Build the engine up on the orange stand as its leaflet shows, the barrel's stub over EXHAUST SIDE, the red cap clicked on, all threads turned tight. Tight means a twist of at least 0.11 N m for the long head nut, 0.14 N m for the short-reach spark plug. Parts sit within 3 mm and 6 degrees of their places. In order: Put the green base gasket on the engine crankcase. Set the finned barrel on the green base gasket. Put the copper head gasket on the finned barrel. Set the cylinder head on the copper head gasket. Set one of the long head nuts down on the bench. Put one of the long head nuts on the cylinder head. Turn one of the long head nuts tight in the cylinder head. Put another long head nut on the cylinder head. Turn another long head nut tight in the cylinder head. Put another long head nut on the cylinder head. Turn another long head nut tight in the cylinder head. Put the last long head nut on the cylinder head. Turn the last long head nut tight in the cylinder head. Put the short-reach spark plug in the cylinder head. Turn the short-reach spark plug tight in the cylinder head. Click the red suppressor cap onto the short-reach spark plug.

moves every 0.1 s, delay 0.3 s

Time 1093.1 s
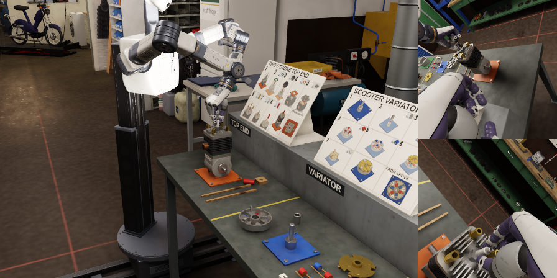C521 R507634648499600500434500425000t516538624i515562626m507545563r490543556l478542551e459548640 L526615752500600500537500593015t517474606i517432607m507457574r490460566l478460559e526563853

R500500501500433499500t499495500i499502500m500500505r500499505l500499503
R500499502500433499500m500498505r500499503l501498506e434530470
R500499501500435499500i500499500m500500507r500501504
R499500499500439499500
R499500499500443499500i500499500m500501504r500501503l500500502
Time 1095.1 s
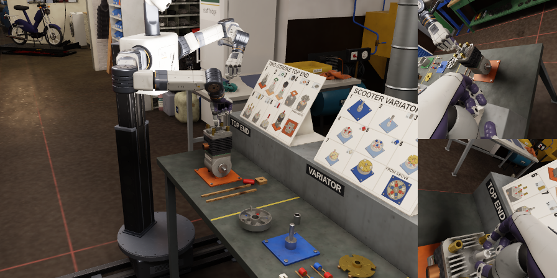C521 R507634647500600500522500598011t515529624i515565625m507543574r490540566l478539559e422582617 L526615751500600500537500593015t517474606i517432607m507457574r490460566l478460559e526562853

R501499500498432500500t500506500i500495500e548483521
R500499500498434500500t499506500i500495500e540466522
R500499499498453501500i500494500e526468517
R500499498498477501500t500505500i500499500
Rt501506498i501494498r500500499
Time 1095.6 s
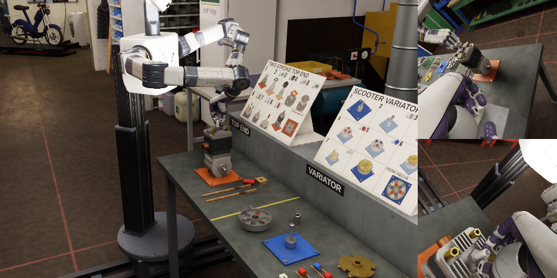C521 R507634647501600502421500562003t515534625i516559626m507543574r490540566l478539559e448580625 L526615751500600500537500593015t517474606i517432607m507457574r490460566l478460559e526562853

Rt501511496i502487495m500500498r500500497l501500498
Rt502516493i504480492m500500497
R499500498499509500500m500500497r500500497l501501497
R499499498499532500500m500500497r500500497e486500492
R499499497499554500500m500500497r500500497l501500498
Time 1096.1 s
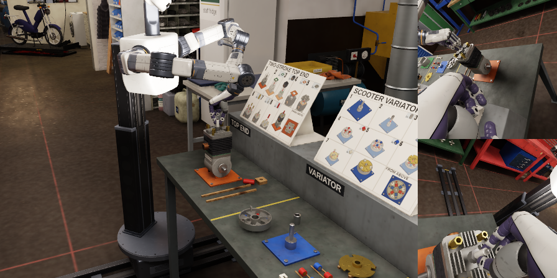C521 R507634647500600501406500535000t514538624i516558626m507543573r490540565l479539558e455572629 L526615751500600500537500593015t517474606i517432607m507457574r490460566l478460559e526563853

R499499496500566500500t504515494m500500497r500500497l500500498e462501481
R499499497500568499500t506514495m500500497r500500497l500500498e451501479
R499499498500569499500t509514495m500500497l500500498
R499499499500569500500t510514495m500500497r500501497l500501498e440499483
R499499499500569500500
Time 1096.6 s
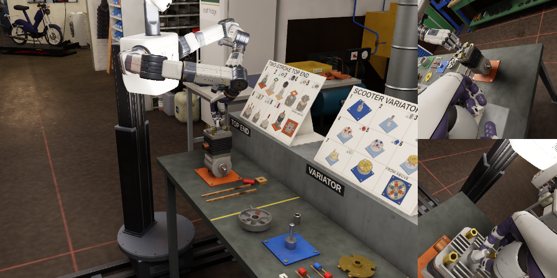C521 R507634647500600500449500586000t510539623i519557626m507543568r490540560l479540555e447573625 L526615751500600500537500593015t517474606i517432607m507457574r490460566l478460559e526563853

R498499499500565499500t512515495m500501498l500501498
R498498500500559499500e448496495
R498498501501553499500t513515495m500501498r499501499l500501499e460490499
R498499502501548499500
R498498502501544499500e478488502
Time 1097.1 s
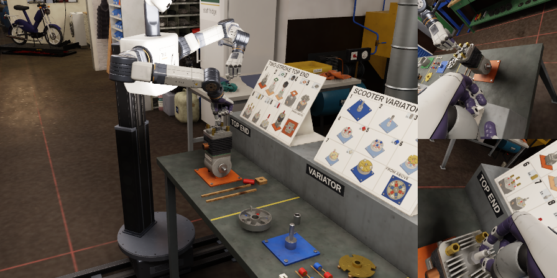C521 R508634646499600499554502584000t510539623i519556626m507544564r490541557l479541552e420572617 L526615751500600500537500593015t517474606i517432607m507457574r490460566l478460559e526563853

R498498503500540499500
R498499504500539499500e491502500
R498499505500540500500e496512498
R499499504500542499500e505512498
R500498504500544499500
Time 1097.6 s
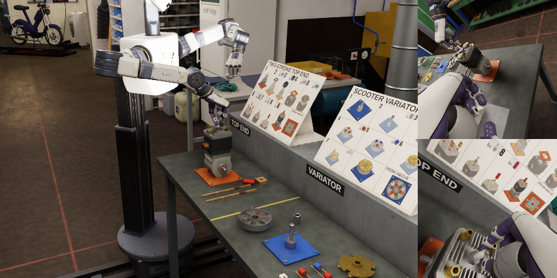C521 R507634646499600500597501525000t511538623i519556625m507544563r490542556l478542551e408568618 L526615751500600500537500593015t517474606i517432607m507457574r490460566l478460559e526563853

R500498505500549499500
R501498505500554500500
R502499505500560500500e557486507
R502499505499564500500e567484513
R503498505499567500500e570489518
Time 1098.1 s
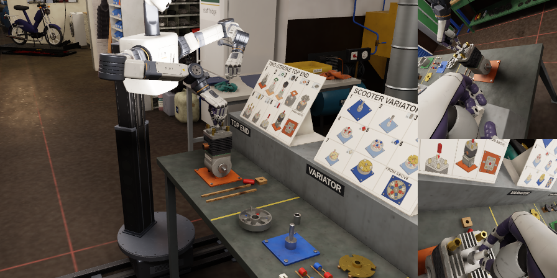C521 R507634646499600500588501453000t511538623i519556626m507544563r490542556l478542551e411571617 L526615751500600500537500593015t517474606i517432607m507457574r490460566l478460559e526563853

R504498505499567500500e564495520
R504498504499567500500e558490524
R504498503499567500500e551480528
R505498502499556500500e538479525
R506498502499539499500e523486517
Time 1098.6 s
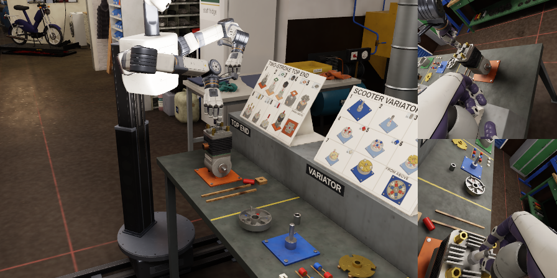C521 R506634646499600501501501400000t510538623i519556626m507544563r490542556l478542551e439566623 L526615751500600500537500593015t517474606i517432607m507457574r490460566l478460559e526563853

R505498501499525499500e514489512
R505498500500519499500e510491509
R505498499500518499500e508495507
R505498499500519499500e506498505
R505499500500518500500e510487512
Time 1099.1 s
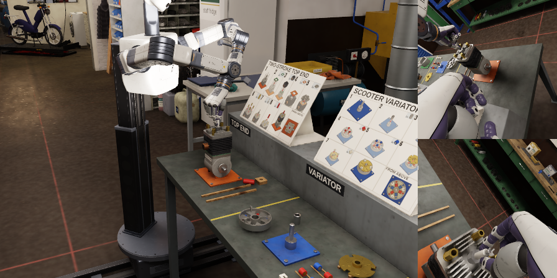C521 R506634647499600500435500424000t511540623i519557626m507544563r490542556l478542551e454559632 L526615751500600500537500593015t517474606i517432607m507457574r490460566l478460559e526563853

Rt509510497i499487495r500501499e512464524
R504498498499484499500t502503499i499496499r500501500e504459522
R504498498499455498500t500499500i501501500r500499500e487476503
R503499499500437499500t500497500i501502500r500499500e471501480
R502499499501432499500t501494500i501503499m500500501r500499501e460517467
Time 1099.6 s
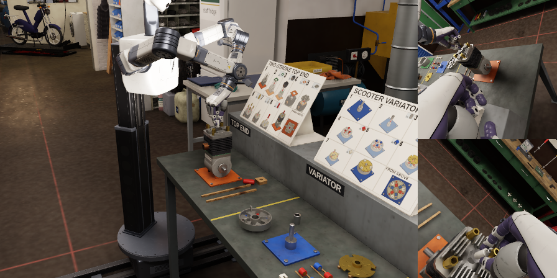C521 R506634647499600501419500441000t511539623i518558626m507544563r490542556l478542551e459553637 L526615751500600500537500593015t517474606i517432607m507457574r490460566l478460559e526563853

R501500499501432499500t503490501i499505499m500499505r500499502l500500503e451524463
R500500499500432499500t504492501i498505499m500499506r500499506l501498505e443524465
R500500501500432499500i497503500m499500507r500499505l500499503e436529468
R499499501500434499500m499500506l501498505
R499499501500437498500m500500502r500500502
